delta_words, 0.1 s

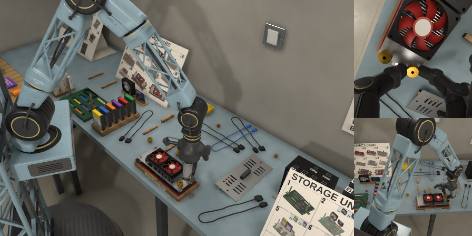R 55 912 856, 1 100 0, 31 0 95, 16, tips 0 -21 176, 30 104 172, 0 18 177, -30 103 173. Base. Camera 983, 0 61 79, 100 0 0

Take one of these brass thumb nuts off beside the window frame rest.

R up 1 ccw 20 close 15t500507498i500497502m500490496r500494502 B500500500
